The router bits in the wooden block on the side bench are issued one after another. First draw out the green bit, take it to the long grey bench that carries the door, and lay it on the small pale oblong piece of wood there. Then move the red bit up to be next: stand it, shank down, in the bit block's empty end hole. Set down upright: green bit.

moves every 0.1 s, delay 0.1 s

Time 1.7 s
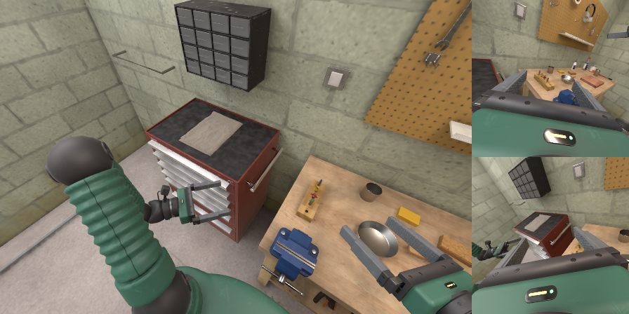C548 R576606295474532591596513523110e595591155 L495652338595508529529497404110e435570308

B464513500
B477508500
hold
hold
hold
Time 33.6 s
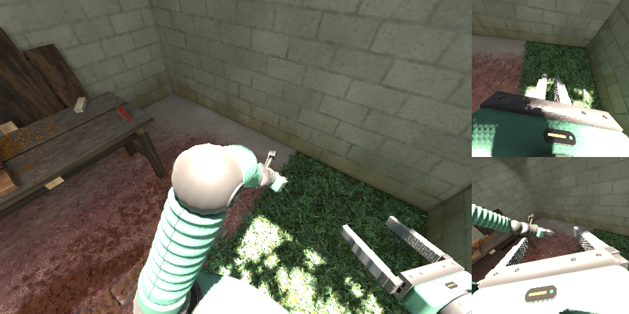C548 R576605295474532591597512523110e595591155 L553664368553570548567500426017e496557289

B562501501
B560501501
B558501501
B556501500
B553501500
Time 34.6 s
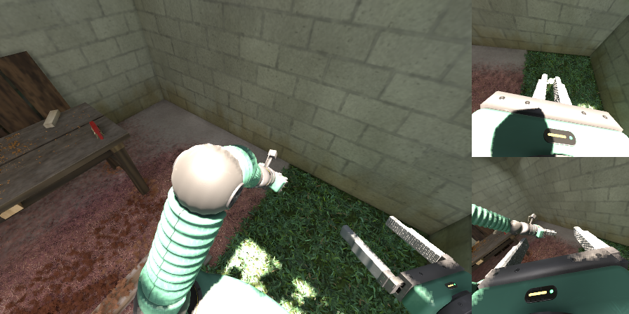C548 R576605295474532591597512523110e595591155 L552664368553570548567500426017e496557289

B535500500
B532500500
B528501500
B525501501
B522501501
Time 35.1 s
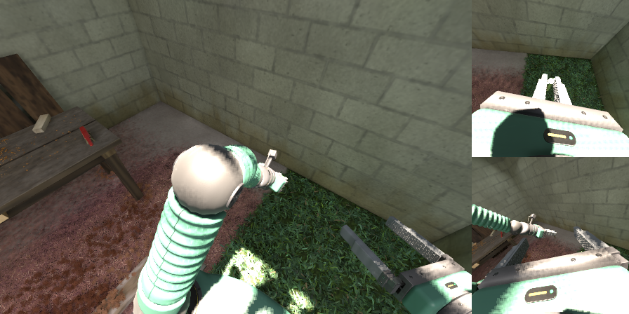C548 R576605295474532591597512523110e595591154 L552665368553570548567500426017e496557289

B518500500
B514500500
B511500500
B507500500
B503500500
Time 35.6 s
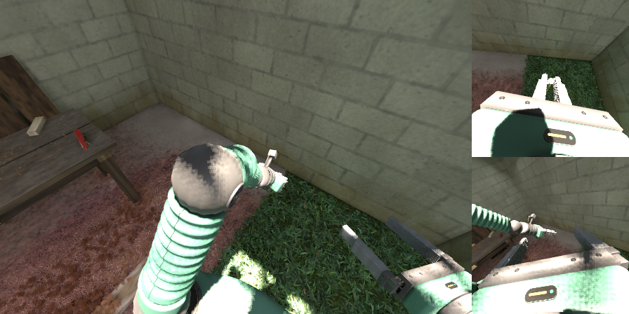C548 R576605295474532591597512523110e595591154 L552664368553570548567500426017e496557288

hold
hold
hold
hold
hold
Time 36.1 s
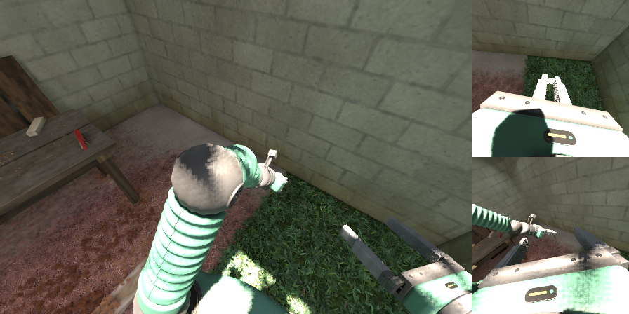C548 R576605295474531591597512523110e595591155 L553664368553570548567500426017e497557289

B501500501
B504500503
B508499506
B513498509
B517498512
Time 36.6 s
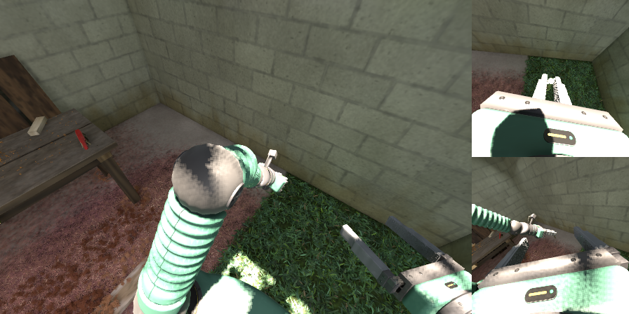C548 R577605295475531591597512523110e596591156 L553664369553570548567500426017e497557290

B521498514
B525498517
B529498520
B533498523
B537497526
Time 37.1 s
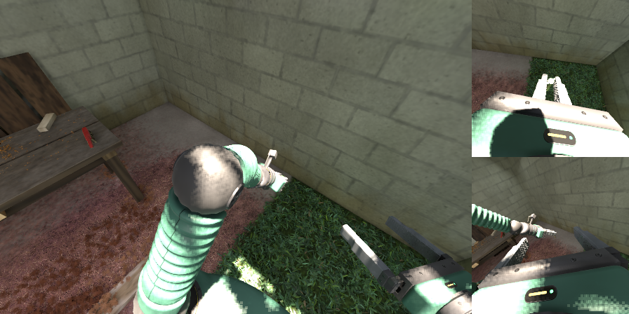C548 R577605295474531591597512523110e595591156 L553664369553570548567500426017e497557290

B540497529
B543497531
B547497533
B550496535
B553496538
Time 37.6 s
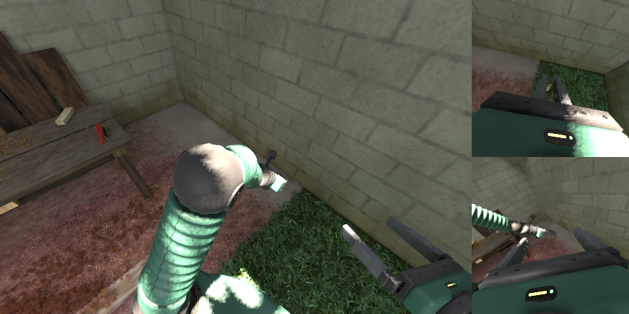C548 R576605295474531591597512523110e595591156 L553664369553570548567500426017e497557290

B556496540
B559496541
B562496543
B564496545
B566496547
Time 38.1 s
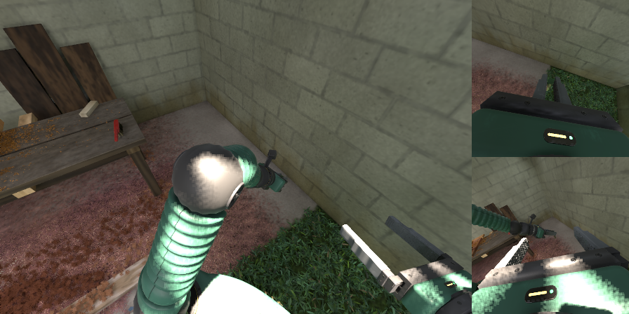C548 R576605295474531591597512523110e595591156 L552664369553570548567500426017e496557290

B568497548
B570497549
B571496550
B572496552
B574496552
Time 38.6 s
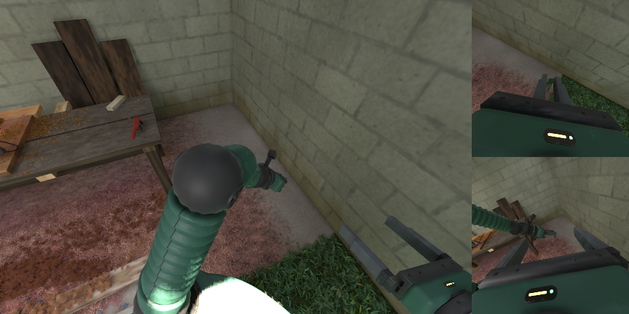C548 R576605295474532591597512523110e595590156 L552664369553570548567500426017e496557290

B575496553
B575496553
B575496553
B575496553
B575496554
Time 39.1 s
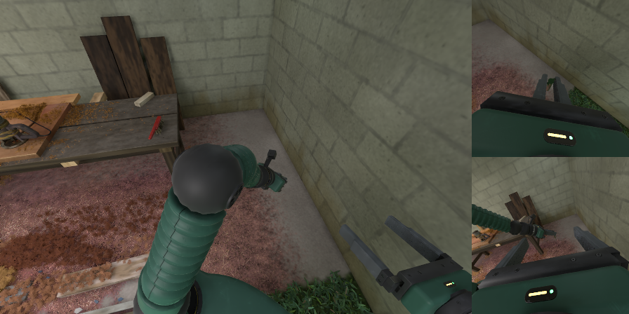C548 R576605295474532591597512523110e594590156 L552664369553570548567500426017e495557290

B575496553
B575496553
B574496552
B573496551
B571496550
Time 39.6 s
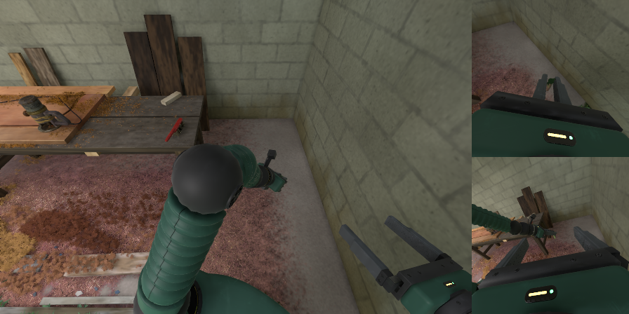C548 R576605295474532591597512523110e594590156 L552664369553570548567500426017e495557290

B570496550
B568496549
B567496547
B564496545
B562496544
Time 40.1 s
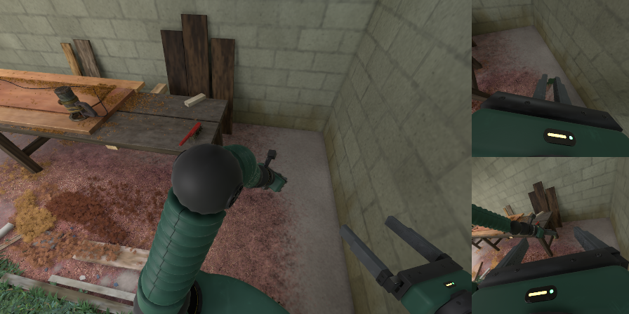C548 R576605295474532591597512523110e594591155 L552664368553570548567500426017e496557289

B559497542
B557497540
B554496538
B551496536
B547497534
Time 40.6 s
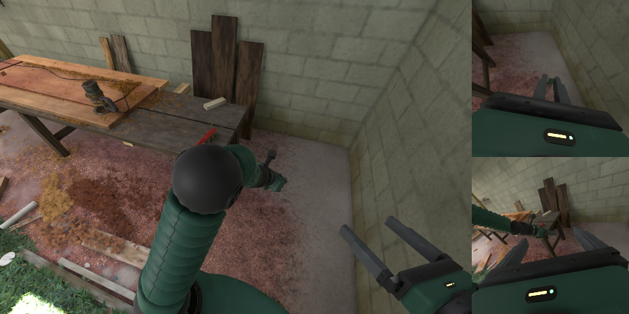C548 R576605295474532591597512523110e595591155 L552664368553570548567500426017e496557289

B544497531
B541497528
B537497526
B533497524
B529497521
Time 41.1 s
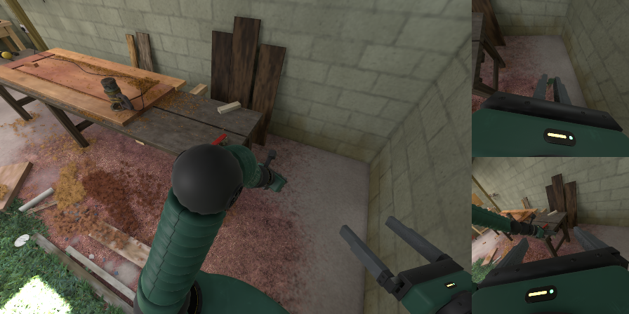C548 R576605295474532591597512523110e595591155 L552664368553570548567500426017e496557289

B526498518
B522499515
B518499513
B513499510
B509499507
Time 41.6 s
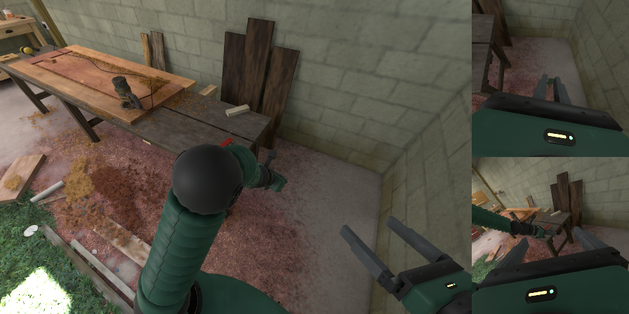C548 R576605295474532591597512523110e595591155 L552665368553570548567500426017e496557289

B505499503
B502499501
B504499501
B510499501
B517499502
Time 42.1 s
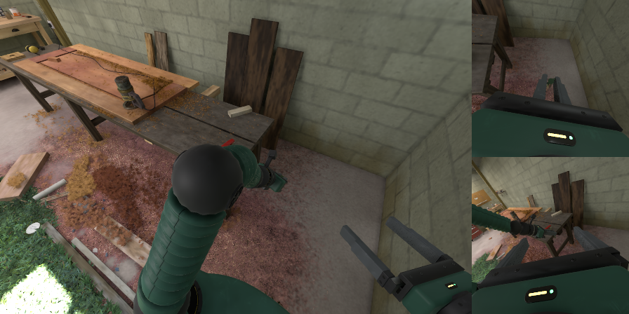C548 R576605295474531591597512523110e595591155 L553664368553570548567500426017e497557289

B522499503
B528498504
B533497504
B539497505
B544496506
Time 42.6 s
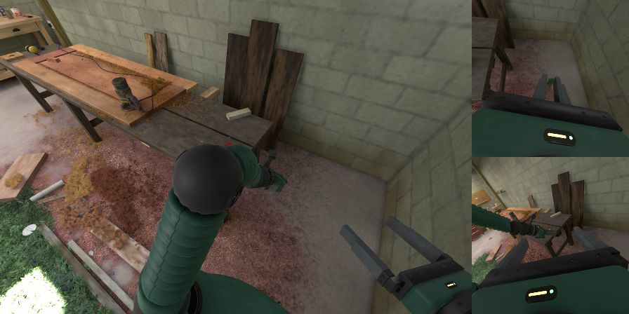C548 R577605295475532591597512523110e596591155 L553664368553570548567500426017e497557289

B548496506
B552496507
B556496508
B560495508
B563495508
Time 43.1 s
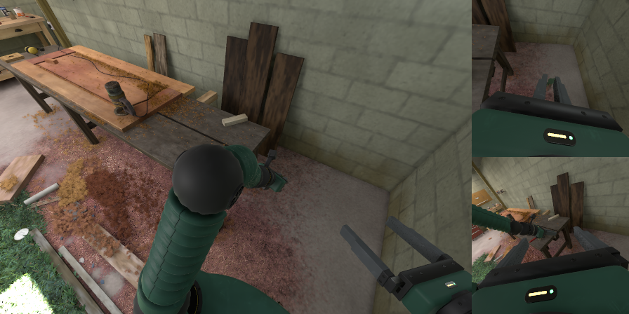C548 R577605295474531591597512523110e595591156 L553664369553570548567500426017e497557290

B566495509
B568495509
B570494509
B572494510
B573495510
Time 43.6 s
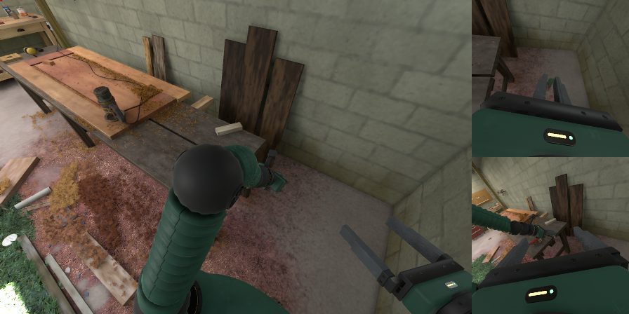C548 R577605295474532591597512523110e595591155 L553664368553570548567500426017e497557289

B574495510
B574494510
B573494510
B572494509
B570495509
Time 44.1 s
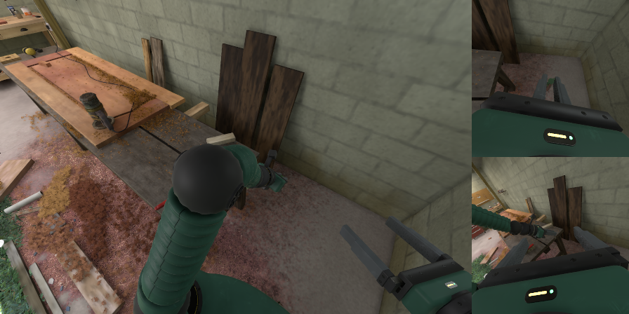C548 R576605295474532591597512523110e595591155 L553665368553570548567500426017e496557289

B569495509
B567495509
B564495509
B560495509
B557495508
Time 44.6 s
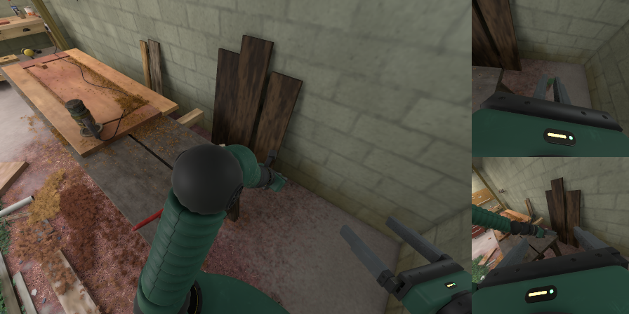C548 R576605295474532591597512523110e597591158 L552664368553570548567500426017e498557291

B554496507
B549496506
B544496506
B540497506
B535498505
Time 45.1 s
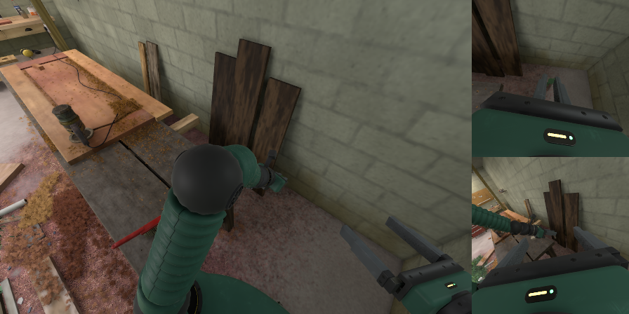C548 R576605295474532591597512523110e595591154 L552665368553570548567500426017e496557288

B529498504
B524498503
B518498502
B512499501
B506499501
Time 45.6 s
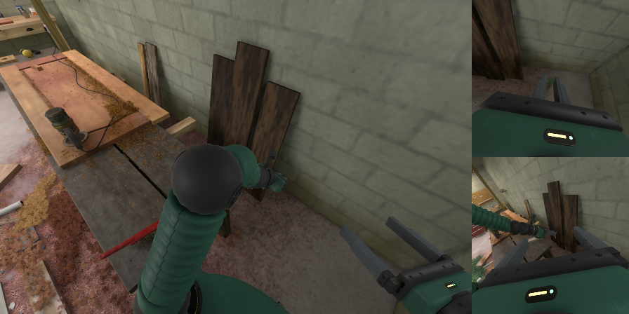C548 R576605295474532591597512523110e595591154 L552665368553570548567500426017e496557288

hold
hold
hold
hold
hold
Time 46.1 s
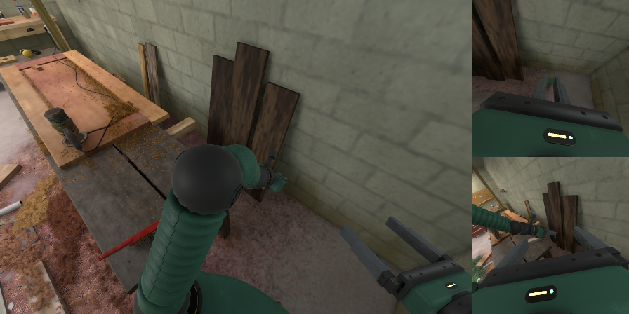C548 R576605295474531591597512523110e595591155 L553664368553570548567500426017e497557289

L494501504500499500500
L486503509500497500500
L475506516500494500500
L465510524500492500500
L458513529500491500500
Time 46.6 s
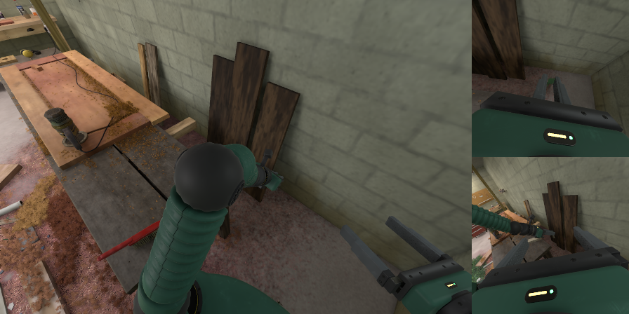C548 R576605295474532591597512523110e595591155 L548666372551570550570500429017e497558291

L455515533500490499500
L454515534501489499500
L453514533501489500500
L452514532500489501500
L452514533500489500500
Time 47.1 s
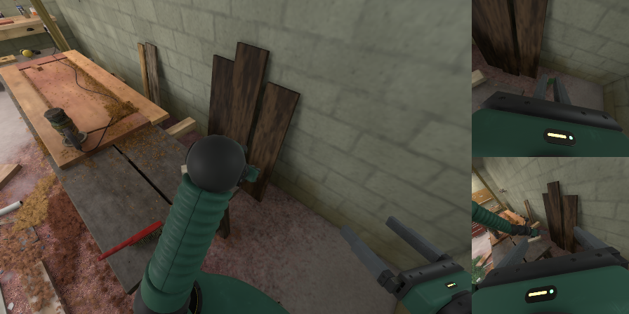C548 R576605295474532591597512523110e595591155 L528674386543570558581500441017e498564302

L453515532501489500500
L453515532501489500500
L454515532500489500500
L454514532500489500500
L453514532500489500500
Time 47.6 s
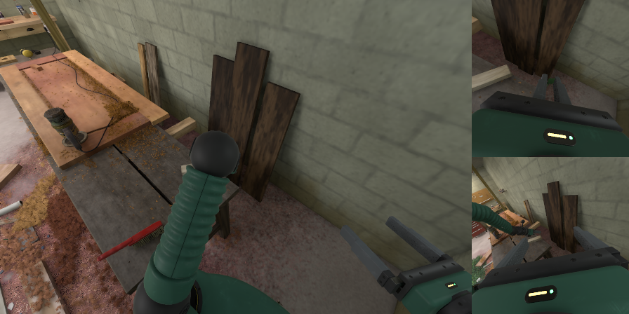C548 R576605295474532591597512523110e595591155 L501683405529570565591500459017e495573315

L453514532501489500500
L454514532501489500500
L454515532501489500500e488526522
L454515531500489500500e485527521
L454514531500489500500e482527519
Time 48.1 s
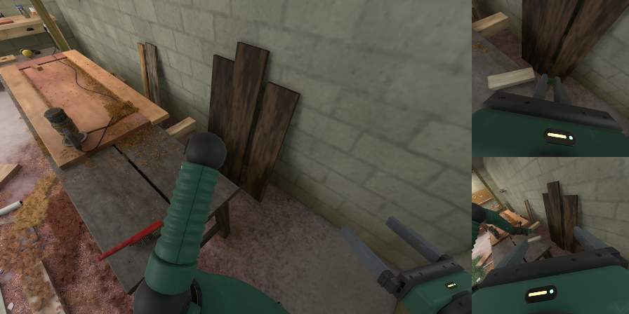C548 R576605295474532591597512523110e595591155 L477692422516570570598499478017e488585328

L455515531501489500500
L456516530501490500500
L459520528501491500500
L463524525500493501500
L471530521501495501500
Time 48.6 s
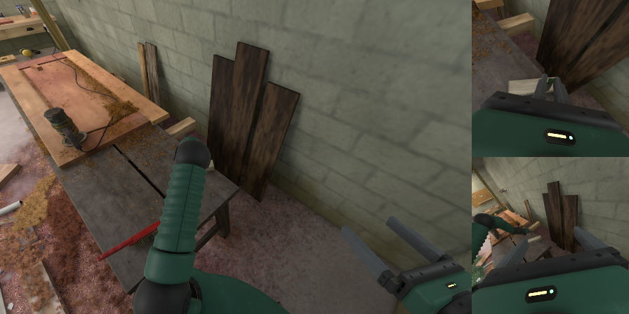C548 R576605295474532591597512523110e595591154 L456700436505570571600499494017e476600337

L478534516501497500500
L486532510
L490524507
L495514504
L499506501
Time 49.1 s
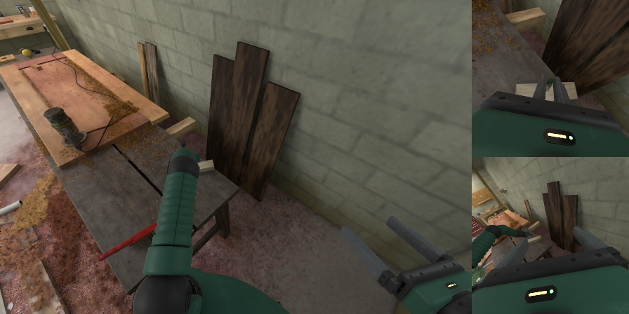C548 R577605295474532591597512523110e596591154 L443718445500570572600499501017e466620341

hold
hold
hold
L500498499
hold
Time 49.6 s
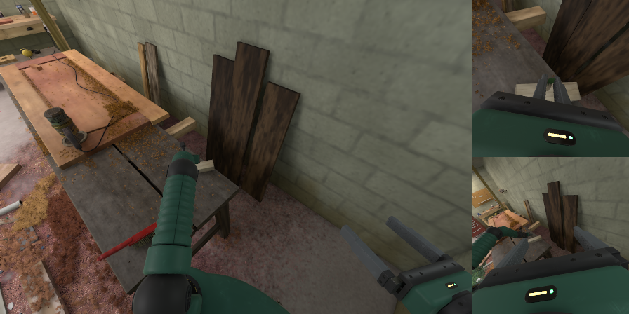C548 R577605295474532591597512523110e596591154 L442720446500569572600499501017e465623341

hold
L500499498
L501501498
L501502497
L501502497
L500503497
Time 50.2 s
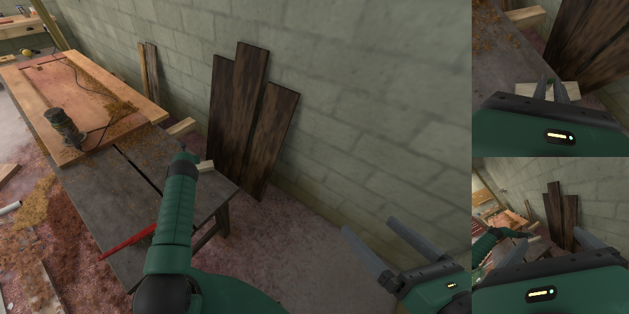C548 R577605295475532591597512523110e596591154 L443722446500570572600499501017e465623341

L500503497
L500503498
L500503498
L500502499
L500501499
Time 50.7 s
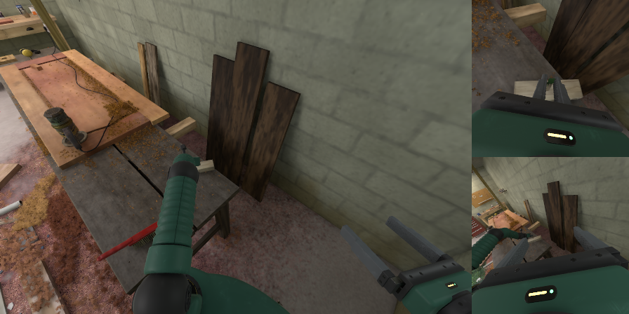C548 R577605295474532591597512523110e596591154 L443724445500570572600500500017e465625341

L500501499
L500500498
L500500499
L501500499
L500500499
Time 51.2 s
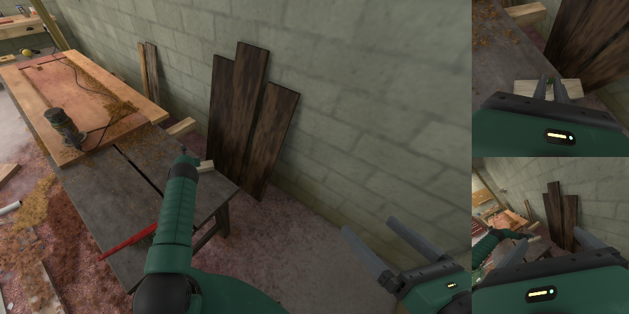C548 R577605295474532591597512523110e596591154 L443726445500569572600499501017e465627341

L500500499
L500501498
L500498499
hold
L500498499
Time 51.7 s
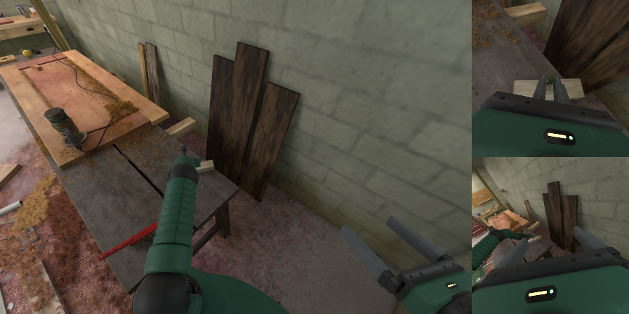C548 R577605295474532591597512523110e596591155 L442726446500569572600500501017e464628341

hold
hold
hold
L500498499500500500533
hold
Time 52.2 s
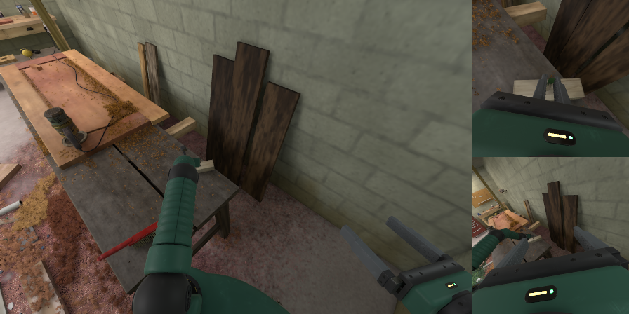C548 R577605295474532591597512523110e596591155 L443726445500569572600500500018e464628341

hold
hold
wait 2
L500497498
L500493496
L500486493
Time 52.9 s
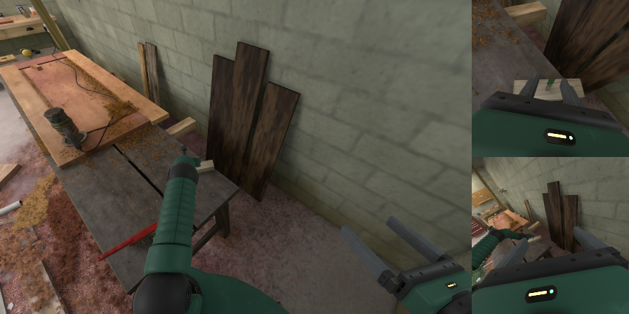C548 R577605295474532591597512523110e596591154 L442726445500570572600499501050e464627341

L501477488
L502470484
L508467479500501500500
L517467476500504500500
L530471473499507500500
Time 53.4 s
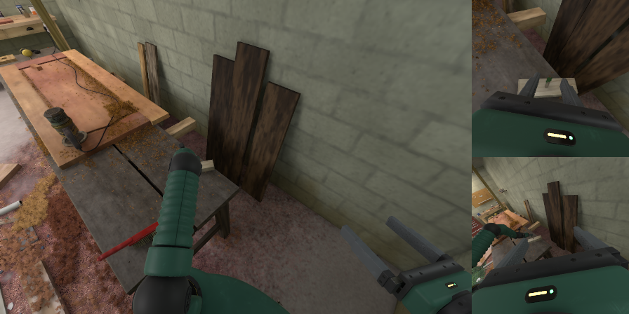C548 R577605295475532591597512523110e596591154 L444715439500569572600499500050e470613340

L541475470499509500500
L546478469500510500500e530469486
L547478469500510500500
L548479468499511500500
L547479468499511500500
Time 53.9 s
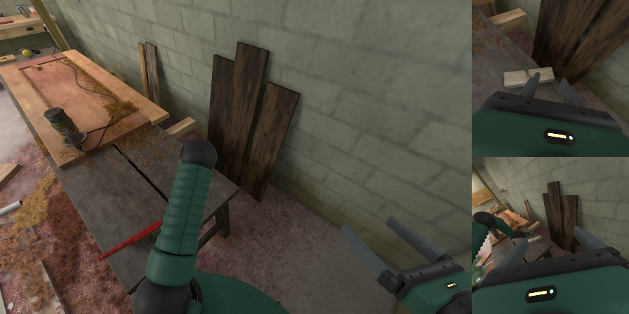C548 R576605295475532591597512523110e596591155 L463703425511569571599500485050e483595334

L547479468499511500500
L547479469499511500500
L548479469499511500500
L548479468500511500500
L547479468500511500500
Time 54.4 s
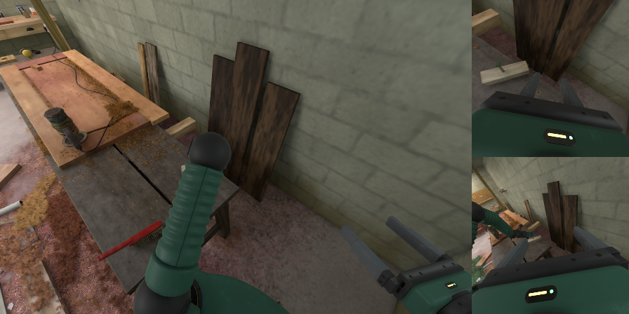C548 R576605295474532591597512523110e596591155 L487692409523570568595500467050e492580323

L547479468499511500500
L547478469499511499500
L546479468499511499500
L546479468499511500500
L546479469500511500500
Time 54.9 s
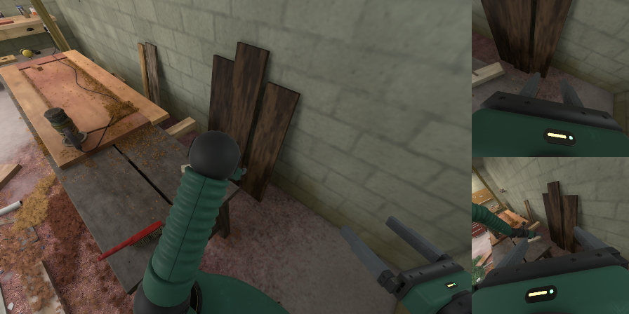C548 R576605295474532591597512523110e595591155 L512682394535570562587500450050e496568309

L546478469500511500500
L545479468499510500500
L545479468499510500500
L543479470500510500500
L538481474500509500500
